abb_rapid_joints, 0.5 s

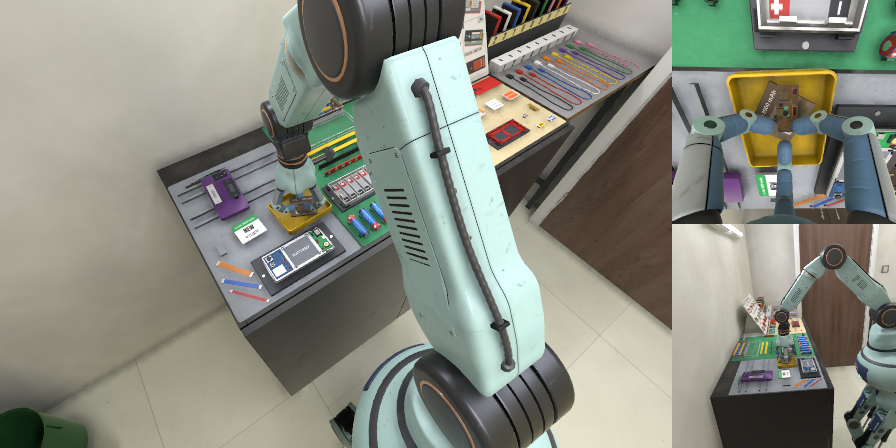R joints 4 32 105 1 38 -156, 480 -38 21, -1 0 -100, -87 48 1, 24, tips 0 -20 133, 16 10 133, -18 11 133. Torso joints 304. Camera 30 169 643, 47 -33 -82, -57 -82 0
MoveAbsJ [4.5,31.8,104.8,0.9,38.2,-156.1], vmax, fine, tool0;
g_MoveTo 24.3;
Set_thumb [0.0,-20.4,132.7];
Set_index [16.4,9.9,133.0];
Set_middle [-17.7,11.1,133.4];
Set_torso [303.9];

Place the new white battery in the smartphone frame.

MoveAbsJ [-3.7,30.1,103.2,-0.3,41.6,-147.6], vmax, fine, tool0;
g_MoveTo 65.5;
Set_thumb [0.0,-39.9,142.3];
Set_index [35.4,20.9,143.0];
Set_middle [-35.6,21.1,143.4];
